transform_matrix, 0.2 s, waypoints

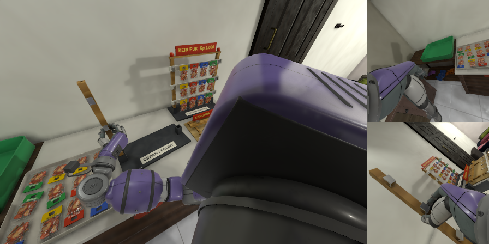R 542 -272 953, 92 -39 0, -39 -91 11, 15, tips 16 32 124, 20 61 125, 5 61 125, -12 58 122. L 355 343 1140, 0 0 -100, -100 0 0, 96, tips 15 12 123, 21 -106 124, 4 -106 125, -13 -107 122. Base. Head -66 40. Camera 134 -77 1276, 31 -70 -64, -91 -41 0
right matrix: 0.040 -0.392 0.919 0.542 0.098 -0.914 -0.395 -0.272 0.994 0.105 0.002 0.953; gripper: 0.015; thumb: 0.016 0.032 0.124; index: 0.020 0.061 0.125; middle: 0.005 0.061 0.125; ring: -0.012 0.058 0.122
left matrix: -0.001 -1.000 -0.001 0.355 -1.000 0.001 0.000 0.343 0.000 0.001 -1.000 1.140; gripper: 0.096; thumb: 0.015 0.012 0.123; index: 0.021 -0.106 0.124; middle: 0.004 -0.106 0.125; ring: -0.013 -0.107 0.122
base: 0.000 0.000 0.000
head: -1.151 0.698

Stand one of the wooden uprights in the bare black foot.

right matrix: 0.047 -0.390 0.919 0.543 0.093 -0.915 -0.393 -0.272 0.995 0.104 -0.007 0.936; gripper: 0.000; thumb: 0.015 0.058 0.113; index: 0.020 0.046 0.119; middle: 0.004 0.055 0.122; ring: -0.011 0.052 0.119
left matrix: -0.001 -1.000 -0.001 0.356 -1.000 0.001 0.000 0.343 0.000 0.001 -1.000 1.140
head: -1.148 0.698
